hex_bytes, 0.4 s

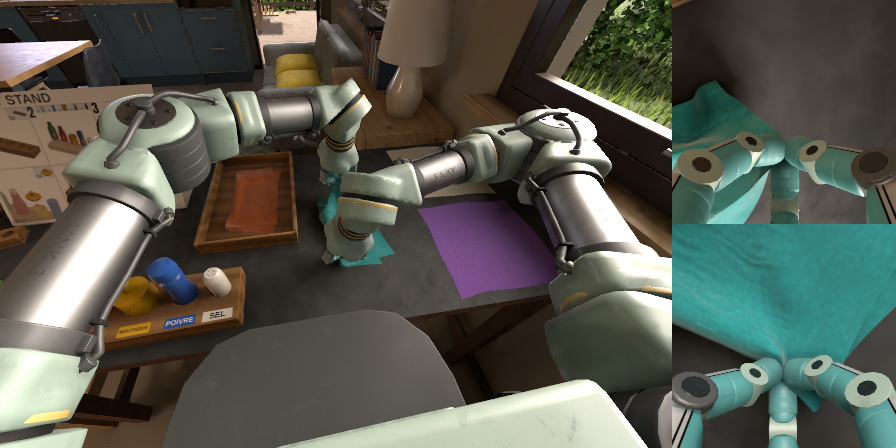R 8 449 314, -15 95 29, 16 31 -94, 2, tips 0 -10 147, 8 3 146, -8 4 146. L -3 403 522, -7 92 38, -25 -39 89, 2, tips 0 9 145, 8 -3 146, -8 -4 146. Base. Head -10 48. Camera 478, 0 75 66, 100 0 0

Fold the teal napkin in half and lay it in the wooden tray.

800800800800800800FFF8008008008008008008008008008D78377498257A8825FFF800800800800800800800800800800800800800800
